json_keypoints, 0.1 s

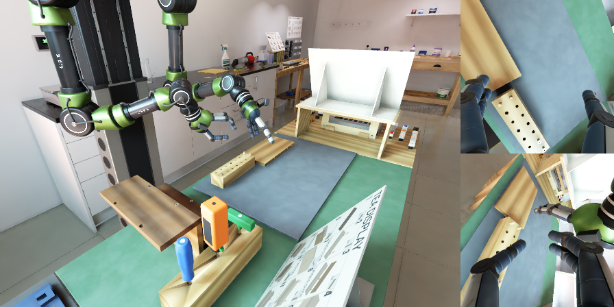R 396 136 183, 48 74 -47, 44 26 86, 36, tips 0 -27 145, 12 26 146, -12 26 147. L 500 218 156, 39 18 -90, 79 -57 23, 126, tips 0 82 142, 12 -81 143, -12 -80 143. Base. Camera 932 -538 534, -55 70 -46, 79 61 -1
{"right": {"points": [338.4, 46.9, 239.3, 383.7, 128.7, 159.1, 408.1, 143.2, 206.9], "thumb": [0.0, -26.8, 145.5], "index": [11.5, 26.0, 146.4], "middle": [-11.5, 25.9, 146.6]}, "left": {"points": [453.3, 196.7, 264.3, 558.0, 176.5, 172.8, 442.4, 259.3, 139.0], "thumb": [0.0, 81.5, 141.6], "index": [11.5, -80.7, 142.7], "middle": [-11.5, -80.2, 142.9]}, "base": [0.0, 0.0, 0.000]}

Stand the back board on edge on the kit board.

{"right": {"points": [318.9, 105.9, 216.0, 367.4, 189.4, 139.5, 392.1, 200.9, 187.9], "thumb": [0.0, -26.8, 145.4], "index": [11.5, 25.5, 146.3], "middle": [-11.5, 26.3, 146.5]}, "left": {"points": [450.8, 257.7, 256.6, 550.1, 245.3, 157.9, 422.4, 310.3, 129.5], "thumb": [0.0, 81.6, 141.0], "index": [11.5, -80.3, 142.4], "middle": [-11.5, -80.5, 142.7]}}
